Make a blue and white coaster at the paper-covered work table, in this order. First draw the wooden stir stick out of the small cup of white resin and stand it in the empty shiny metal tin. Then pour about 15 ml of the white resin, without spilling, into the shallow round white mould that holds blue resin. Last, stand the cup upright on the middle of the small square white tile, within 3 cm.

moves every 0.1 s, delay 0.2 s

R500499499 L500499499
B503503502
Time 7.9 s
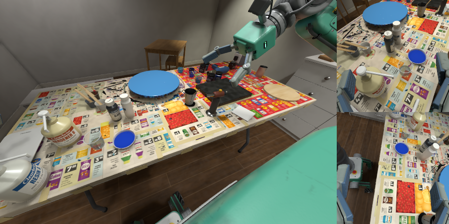C544 R532534326426565482472495596116e642536306 L392549300550548572585488449116e353507179 E471544

B512510506
R499498499 B523520513
B534529519
B542536523
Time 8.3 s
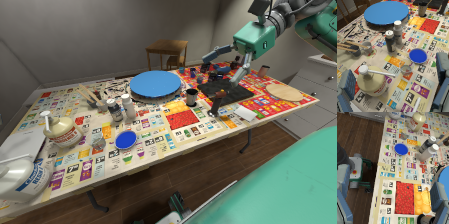C544 R532535326426565481472495596116e640536306 L391548300550549572585489449116e351507178 E471544

B547541525
B548542526
B546539526
B540533523
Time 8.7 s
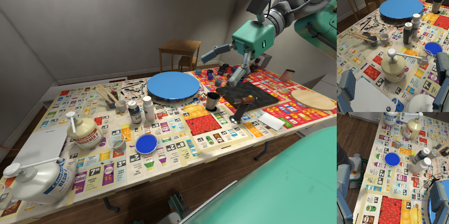C544 R531534325427565481472495596116e641535306 L390549300550548572585488449116e352508177 E471544

B531526518
B520517512
B509507506
hold
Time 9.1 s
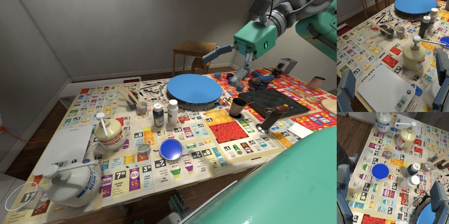C544 R533534326427566481472496596116e645536306 L392549300550548572585488449116e355507179 E471544

L506496500
hold
hold
hold
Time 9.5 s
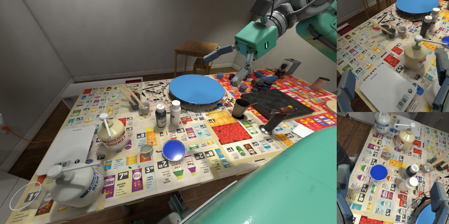C544 R533534326426565482472495596116e643537306 L392548301550549572585488449116e353506179 E471544

hold
hold
hold
hold
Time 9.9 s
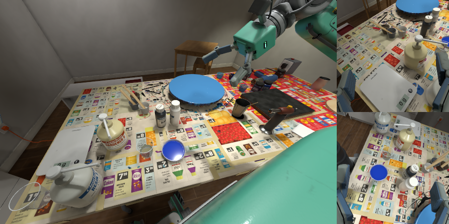C544 R532534326426565481472495596116e642536306 L392549300550549572585488449116e353507179 E471544

hold
R496501502500501499500 L505500502500499500500
R489503506500503498492 L510501507500498501493
R480508513499507495500 L519504515499496502500
R472512519498509493484 L526506522498495503486
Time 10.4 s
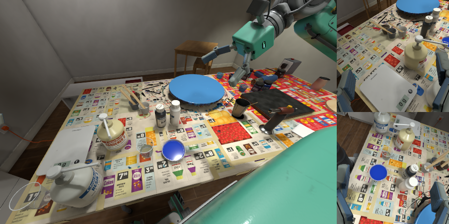C544 R530535327427566483474496596116e642534308 L394549302549549572586488450116e354505181 E471544

R464515524498512492500 L535508528498493503500
R459517527498513491490 L539508532498492504492
R456518529499514491500 L541509533498492504500
R456519529499514491491 L542509533498492504493
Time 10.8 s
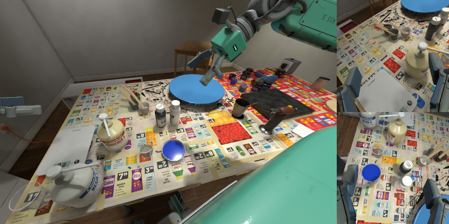C544 R517541336433574491488501599092e632520317 L406553313540553575590491458096e362489198 E471544

R456518528499515491500 L542510533498491504500
R456518528498515490492 L541509534498491504492
R456518528498515490500 L541509533498492504500e563479556
R456518528498514491491 L540509533498492504495e563487550
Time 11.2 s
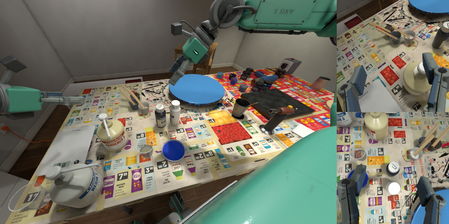C544 R499549348443582501508504600076e612503328 L423557327528558577595495469082e384473222 E471544

R455517528499514491500 L537508529499492504500e561492542
R455517528499514490491 L532506525499493503500e553497534
R455517528499515490500 L523503517499495502500
R455518528499515491492 L513502510
